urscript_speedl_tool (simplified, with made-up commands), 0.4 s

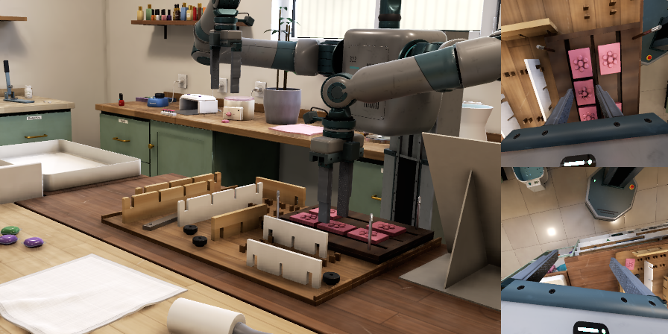R -73 151 1836, 0 100 0, 46 0 -89, 128. L 185 363 1246, 0 100 0, 68 0 73, 56. Base. Camera 425, 1 21 98, 100 -3 0

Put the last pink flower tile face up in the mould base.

right: speedl(in_tool([0.001, 0.000, 0.000, 0.00, 0.00, 0.00]), a=5)
right: rq_move(0)
left: speedl(in_tool([0.181, 0.036, -0.092, 0.00, 0.00, -0.56]), a=5)
left: rq_move(144)
set_base([0.000, 0.000, 0.000])
